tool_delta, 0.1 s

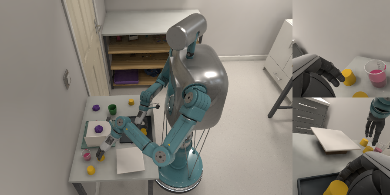R -26 1079 788, 20 93 -30, -69 -8 -72, 34, tips 15 20 124, 21 69 126, 4 70 125. L -253 1037 618, -35 94 6, 42 10 90, 57, tips 15 -11 124, 21 -83 125, 4 -83 125. Base. Camera 1118, 0 70 71, 100 1 0

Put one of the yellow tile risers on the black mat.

R497500506500500500485t501509498i499493499m500497499 L500500500500500500501t500500500i500500500m500500500 B500500500
